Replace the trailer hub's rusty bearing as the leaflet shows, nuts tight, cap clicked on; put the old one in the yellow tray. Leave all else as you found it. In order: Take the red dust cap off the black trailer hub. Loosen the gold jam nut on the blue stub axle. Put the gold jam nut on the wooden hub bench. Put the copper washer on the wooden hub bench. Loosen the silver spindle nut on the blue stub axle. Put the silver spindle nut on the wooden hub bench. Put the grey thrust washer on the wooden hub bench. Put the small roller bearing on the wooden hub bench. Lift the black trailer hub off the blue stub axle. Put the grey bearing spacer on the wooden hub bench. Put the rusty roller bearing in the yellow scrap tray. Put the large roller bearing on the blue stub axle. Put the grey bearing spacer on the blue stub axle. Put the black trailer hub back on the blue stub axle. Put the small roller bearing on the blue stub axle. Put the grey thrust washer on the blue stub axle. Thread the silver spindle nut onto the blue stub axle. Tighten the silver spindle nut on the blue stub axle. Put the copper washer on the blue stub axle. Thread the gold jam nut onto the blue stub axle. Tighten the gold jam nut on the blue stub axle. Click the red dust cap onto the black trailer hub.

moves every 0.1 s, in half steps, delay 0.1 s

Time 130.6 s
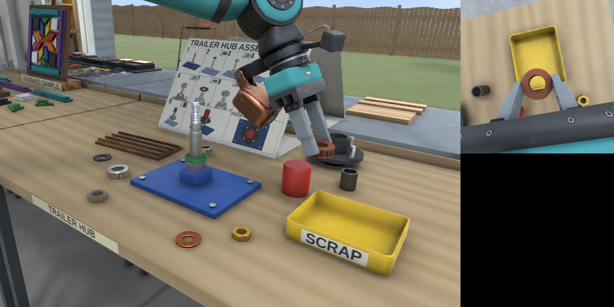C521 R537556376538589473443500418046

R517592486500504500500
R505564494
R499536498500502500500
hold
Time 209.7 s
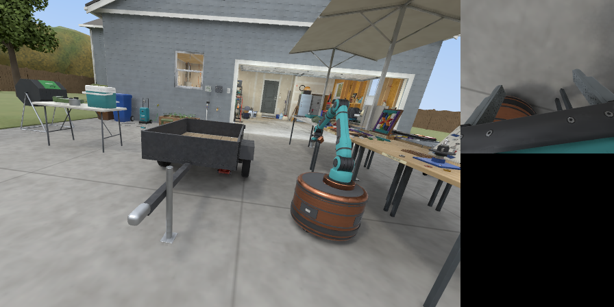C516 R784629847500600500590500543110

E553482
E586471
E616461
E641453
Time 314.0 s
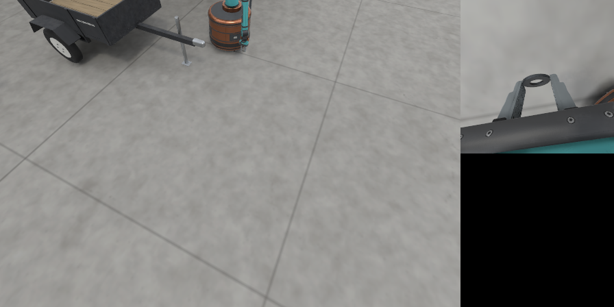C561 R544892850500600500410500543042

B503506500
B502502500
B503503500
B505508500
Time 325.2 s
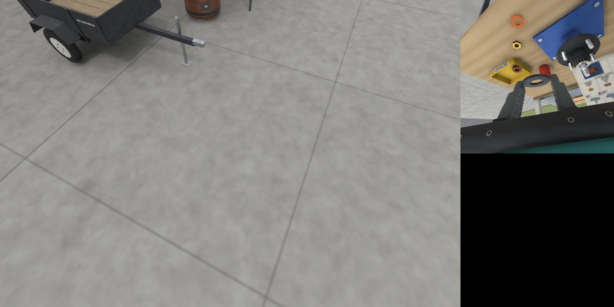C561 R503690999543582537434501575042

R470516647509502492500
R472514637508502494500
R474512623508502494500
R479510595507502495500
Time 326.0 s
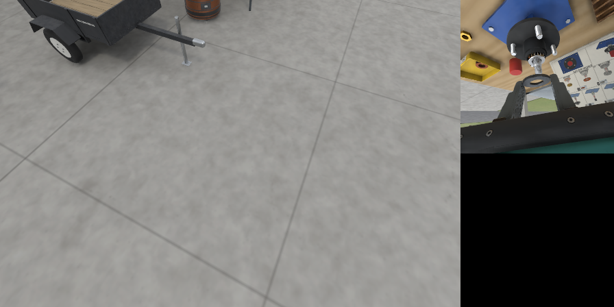C561 R496694999549577541436500577042

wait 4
R500500497
hold
hold
hold
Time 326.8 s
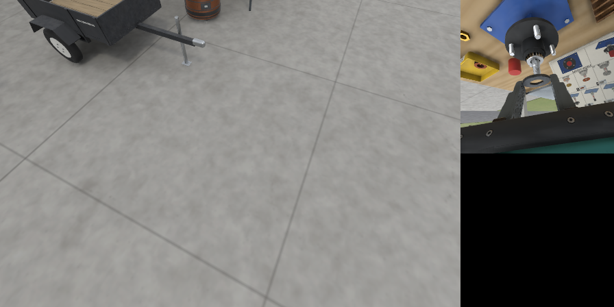C561 R496694999549577541436500577042

R512500510501502498500
R529504522
R543510533
R548516537
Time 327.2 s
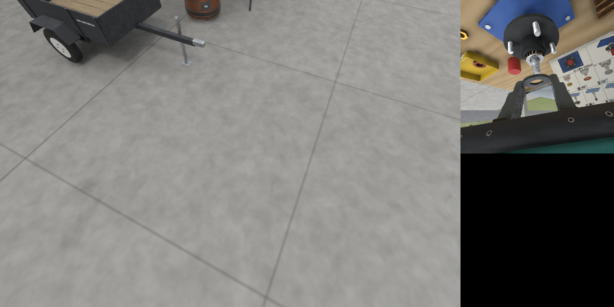C561 R499695999550577541436500577042

R540522530503500500500
R528524523
R515522513
R508514506
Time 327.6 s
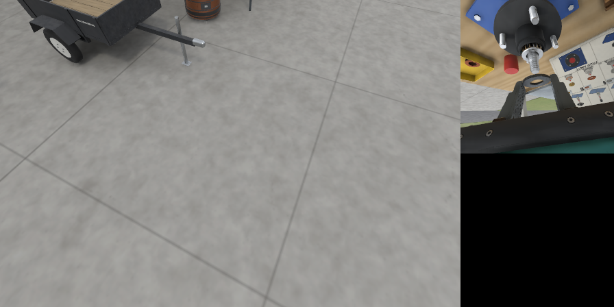C561 R505698999550576542436499577042

hold
R500502500
hold
hold
R498510499
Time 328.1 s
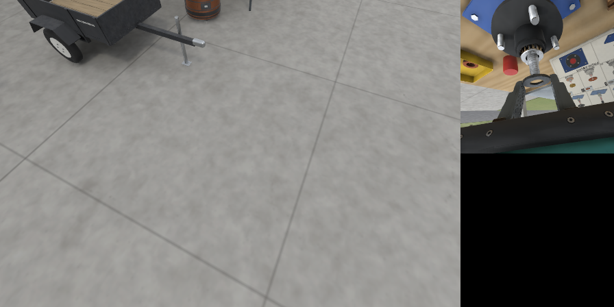C561 R506700999550576542436499577042

R498522499
R498534499
R498540499
R498540499
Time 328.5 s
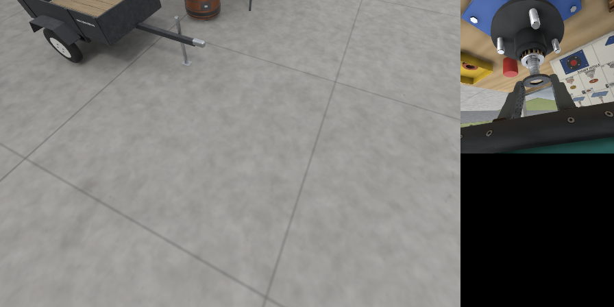C561 R506703999550576542436499577042

R498534499
R498524499
R498516499
R498510499
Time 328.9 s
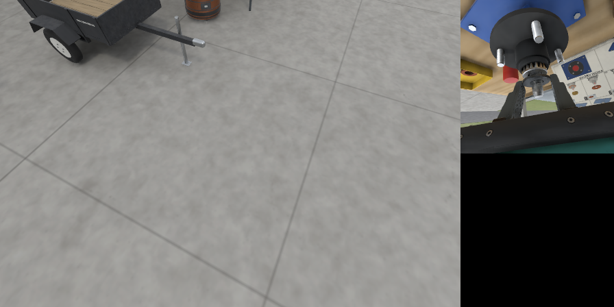C561 R506709999550576542436499577042

R498506499
hold
hold
R498500499499500502513
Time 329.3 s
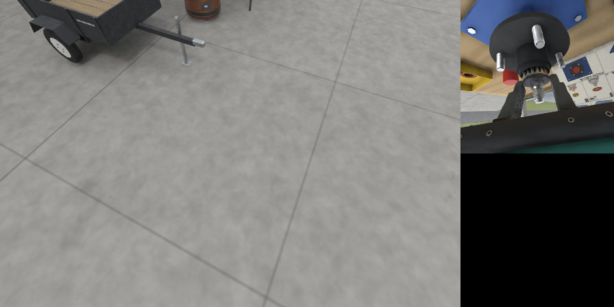C561 R506711999550576542436499577042

hold
hold
hold
R498494499
R500480497
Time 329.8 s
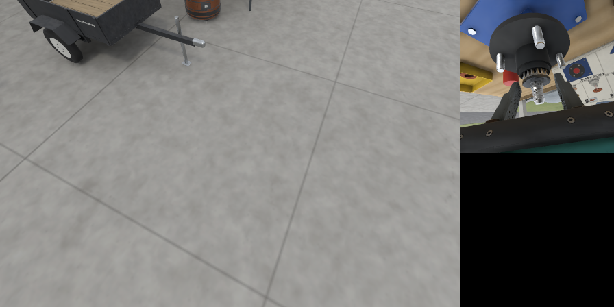C561 R506711999549577542436499577055

R498460496498498499500
R497432497498496499500
R493412496497490500500
R478406492493478505500
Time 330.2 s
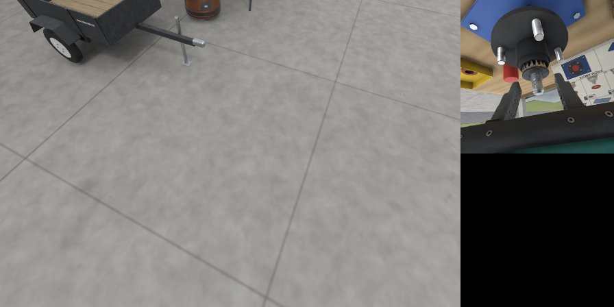C561 R506706999549577541436499577055

R460414482491466508500
R436438472486454512500
R419464462484446513500
R408490456481440514500
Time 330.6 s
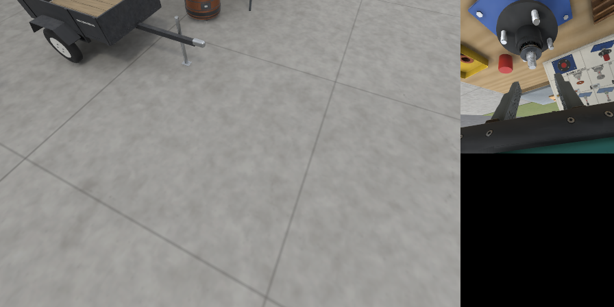C561 R501693999540580545425501566055

R404512453478434514500
R407532450474430512500
R410546452473426509500
R414556452471424507500
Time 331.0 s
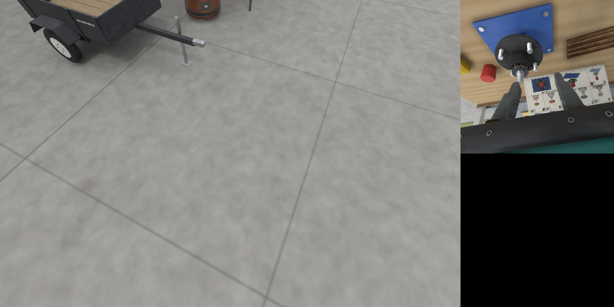C561 R487693999519587545407501537055

R420564454471422506500
R429572455468422503500
R437578458468422500500
R446586461468422495500
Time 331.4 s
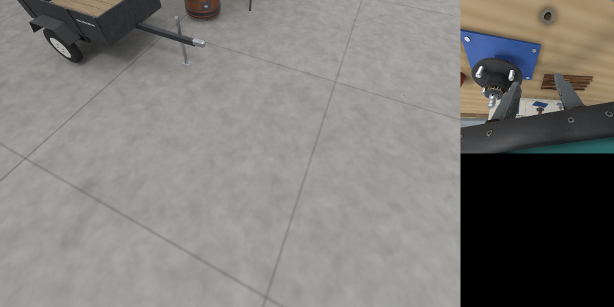C561 R474703999500594534400501495055

R453588466471424491500
R461592469473428491500
R469594475476432489500
R477594479480436487500
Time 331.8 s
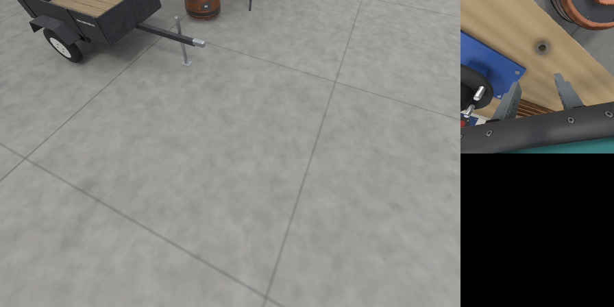C561 R466717999493598516411501455055

R485592483481440485500
R491576488485448486500
R497558492487456488500
R499534496492470491500
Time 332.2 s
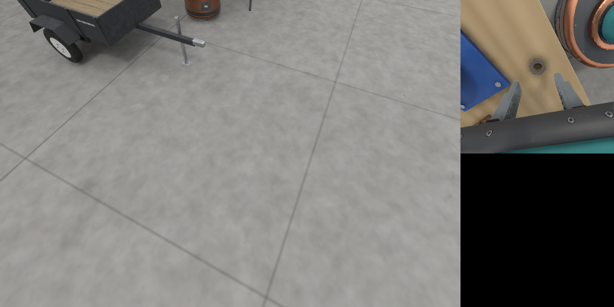C561 R463732999497600504431500427055

hold
hold
hold
hold
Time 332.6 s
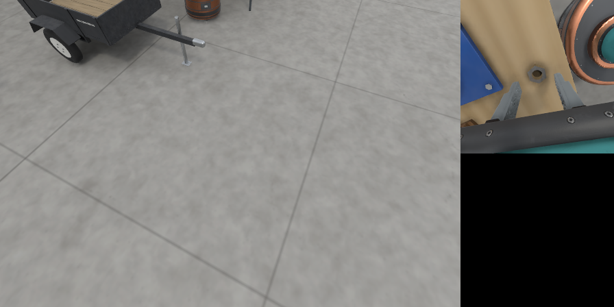C561 R463736999500600500441500419055

R499508498500500500492
R499520498
R499538498
R499550498
R499548498
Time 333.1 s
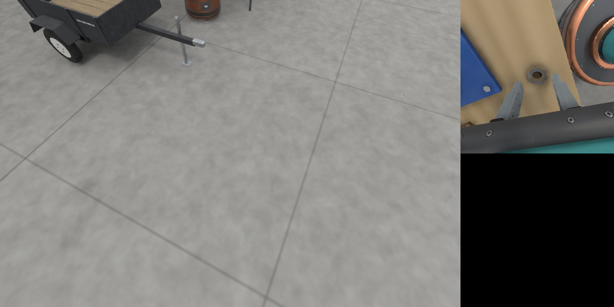C561 R463739999500600499441500419047

R499536498
R499520498
hold
hold
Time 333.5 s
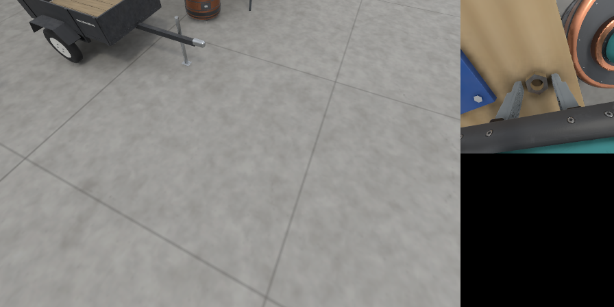C561 R463746999500600499441500419047

hold
R499498498500502500460
R499498498500502500460
R499498498500500500466
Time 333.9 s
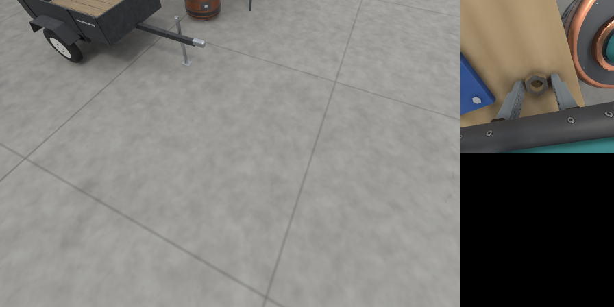C561 R463746999500600499441500419034

hold
R500494500
R500480500502494499500
R501460502502486499500
R507426503500474500500
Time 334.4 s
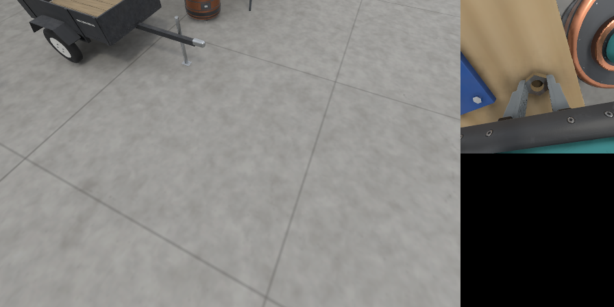C561 R463745999500600499442500419031

R515396507500464500500
R530376517500454500500
R543370524500448500500
R560374533500444500500
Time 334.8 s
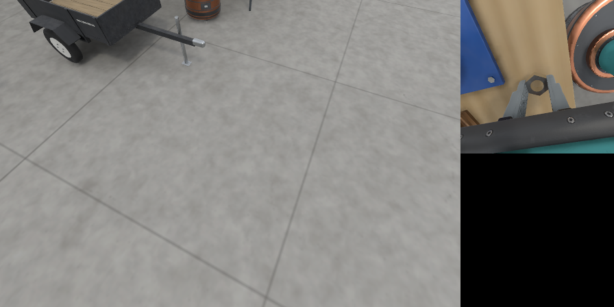C561 R465732999501600500457500410031

R574382542498440501500
R588392548498438501500
R598404555500436500500
R606418559500436500500
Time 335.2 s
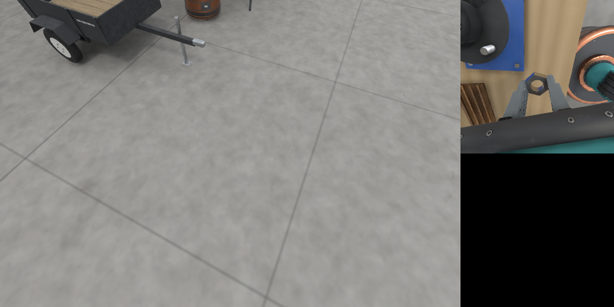C561 R476712999500600500487500401031

R612432562500438500500
R611448562500442500500
R603464559500448498500
R578482544500454498500
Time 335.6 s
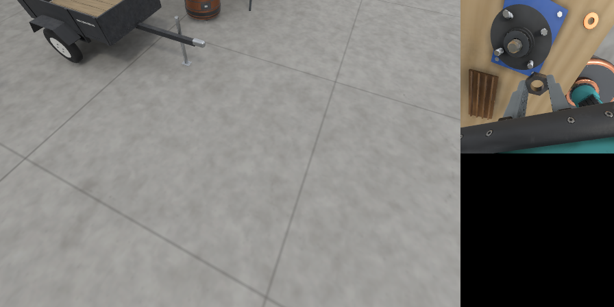C561 R493701999499600500522500402031

R553494531501460498500
R529500515
R512500507500486500500
hold
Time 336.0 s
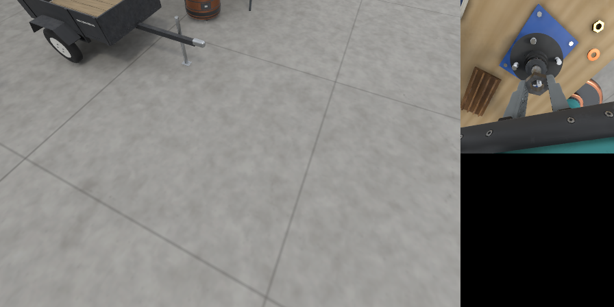C561 R504699999500600500544500410031

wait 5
R496496498
hold
hold
R497510501
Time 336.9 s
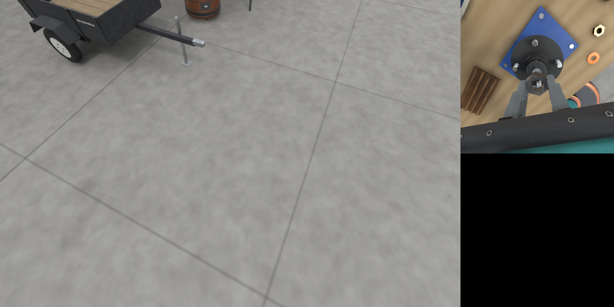C561 R504699999500600500546500411031

R497524501
R497538501
R496544498
R498536499501500498500
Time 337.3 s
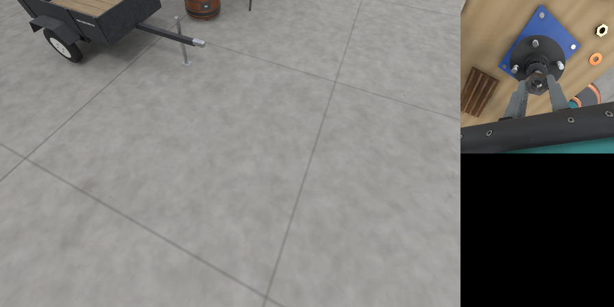C561 R504703999499600500546500411031

R498524499501506498500
R498512499501546498500
R498504499500592500500
R498500499500628500500
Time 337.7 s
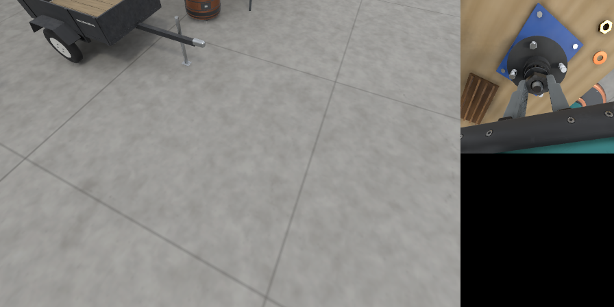C561 R504707999500600500535500406031

R498500499500644500500
R498500500500650500500
R498500500502652500500
R497500499502652499500
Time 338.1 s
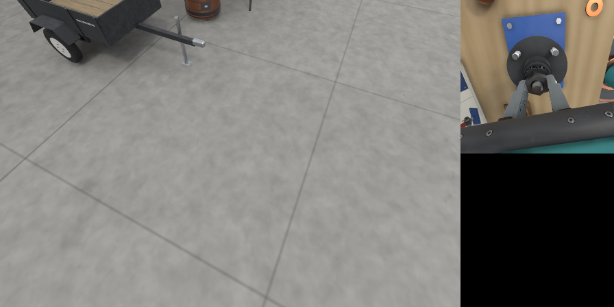C561 R504707999500600500459500409031

R497500499502652499500
R497500500500652500500
R498500499500652500500
R498500499500652500500
